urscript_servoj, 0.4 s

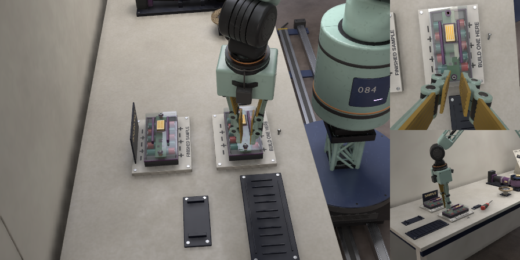R joints 40 31 108 -6 49 -22, 532 -450 97, -14 1 -99, 23 97 -2, 20. Torso joints 39. Camera 1418 -556 933, -74 -1 -68, 4 100 -6
servoj([0.6907, 0.5325, 1.8851, -0.1061, 0.8468, -0.3812])
rq_move(226)
set_torso([0.039])

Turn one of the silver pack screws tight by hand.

servoj([0.7375, 0.5060, 1.9983, 0.0035, 0.6320, -0.4086])
